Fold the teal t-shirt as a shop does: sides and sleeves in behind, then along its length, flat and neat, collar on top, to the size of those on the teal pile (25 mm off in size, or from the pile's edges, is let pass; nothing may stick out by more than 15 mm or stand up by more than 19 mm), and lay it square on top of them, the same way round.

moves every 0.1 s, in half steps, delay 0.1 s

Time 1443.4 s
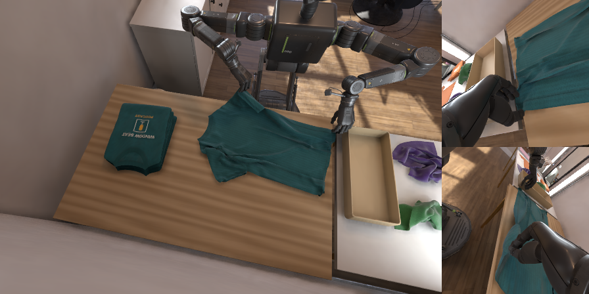C566 R525737439496600492587500451000t514544624i522549625m507553627r487547622l472549609e458697514 L639751390500600505496495600030t515476625i521431626m504430625r488430622l473429610e714690435

L502478504497476499500e483484484
L502478504497474499500e482482483
L502480504497472499500e481484481
Rm498485492 L502484504499474498500
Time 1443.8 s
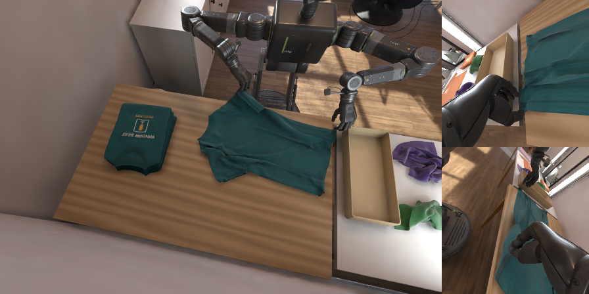C566 R525737439496600492587500451000t514544624i522549625m507553628r487547622l472549609e458697514 L639747391500600503478497597030t515476625i521431626m504430625r488430622l473429610e711687432

L502484504499474498500
L501488502497476499500
L501490502497476499500
L504494503499478498500
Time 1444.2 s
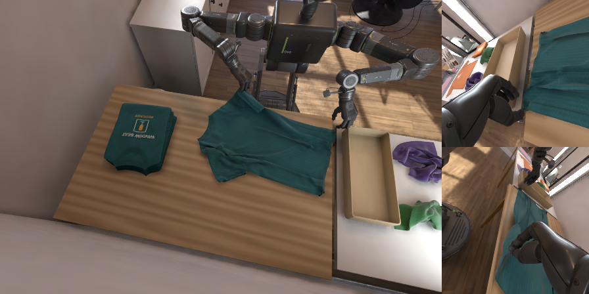C566 R525737439496600492587500451000t514544624i522549625m508553628r487547622l472549609e458697514 L639744391500600501460499592030t515476625i521431626m504430625r488430622l473429610e707685428

L504496503500480500500
L501498502498484501500
L503498501497486499500
L503498501
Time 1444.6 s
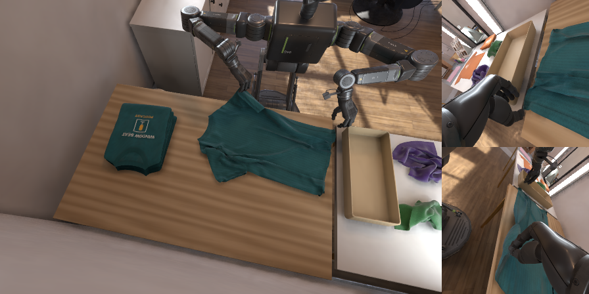C566 R525737439496600492587500451000t514544624i522549625m508553628r487547622l472549609e458697514 L640743392500600499446501584030t515476625i521431626m504430625r488430622l473429610e703685425

hold
hold
R498498501 L500500500500496500500
R496500500 L497500499500492500500
R492500502 L497500499501488502500
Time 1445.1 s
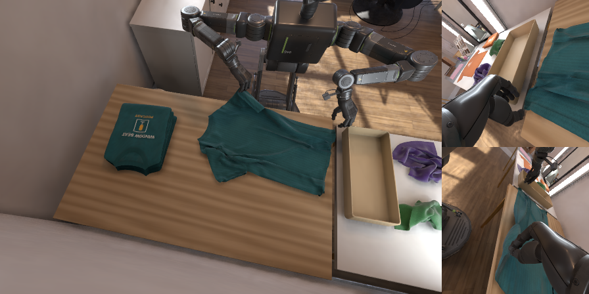C566 R525737439496600492587500451000t514544624i522549625m508553628r487547622l472549609e458697514 L640743391501600499444501583030t515476625i521431626m504430625r488430622l473429610e703685424

R490500503 L497502499501488502500e484496491
R490500503 L495502498500486500500
R490500503 L495502498500484500500e475482486
R488500502 L495502498500482500500
